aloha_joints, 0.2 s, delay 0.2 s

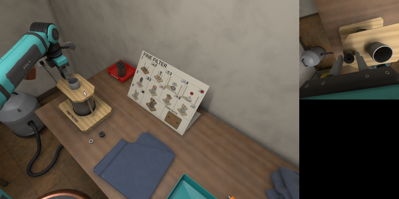R joints -26 3 86 0 90 -145, 630 273 1055, 0 0 -100, -16 -99 0, 39. Base. Camera 281 -432 1654, 56 33 -76, 52 -85 1
[-0.447, 0.059, 1.502, 0.000, 1.577, -2.529, 0.35, 0.000, 0.000, 0.000]

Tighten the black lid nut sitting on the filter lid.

[-0.447, 0.060, 1.502, -0.001, 1.579, -1.743, 0.00, 0.000, 0.000, 0.000]
